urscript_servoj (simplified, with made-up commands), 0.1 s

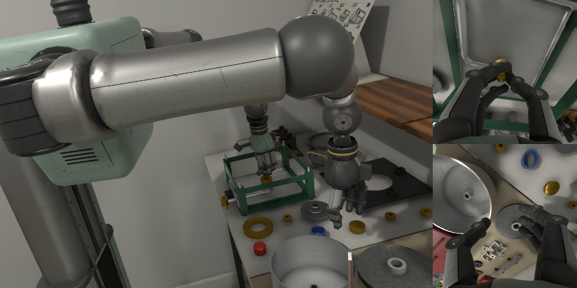R joints 93 5 -111 82 -70 6 115, 525 8 956, -1 -1 -100, 62 79 -2, 49, tips 0 -35 145, 23 32 146, 0 33 146, -23 33 147. L joints 76 76 -107 113 -62 -15 52, 376 412 875, 1 0 -100, -32 95 0, 11, tips 0 9 145, 23 2 143, 0 -19 147, -23 2 143. Torso joints 841. Base. Camera 338 -659 1448, -9 92 -38, 99 3 -17
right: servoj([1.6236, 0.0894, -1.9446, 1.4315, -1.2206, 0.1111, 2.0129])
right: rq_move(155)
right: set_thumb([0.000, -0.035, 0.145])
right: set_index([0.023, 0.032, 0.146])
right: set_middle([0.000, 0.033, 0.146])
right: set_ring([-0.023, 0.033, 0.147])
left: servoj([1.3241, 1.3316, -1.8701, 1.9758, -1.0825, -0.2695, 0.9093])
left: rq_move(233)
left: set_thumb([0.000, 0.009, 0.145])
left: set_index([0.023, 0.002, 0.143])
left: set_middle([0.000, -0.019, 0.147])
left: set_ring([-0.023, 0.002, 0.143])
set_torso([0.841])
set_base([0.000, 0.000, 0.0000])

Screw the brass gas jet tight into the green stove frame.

right: servoj([1.6249, 0.0914, -1.9437, 1.4350, -1.2212, 0.1107, 2.0141])
right: set_index([0.023, 0.032, 0.147])
right: set_middle([0.000, 0.033, 0.147])
left: servoj([1.3960, 1.3259, -1.9517, 1.9833, -1.0661, -0.2597, 0.6682])
left: rq_move(255)
left: set_thumb([0.000, -0.006, 0.137])
left: set_index([0.023, 0.001, 0.143])
left: set_middle([0.000, -0.004, 0.142])
set_base([0.000, 0.000, -0.0003])
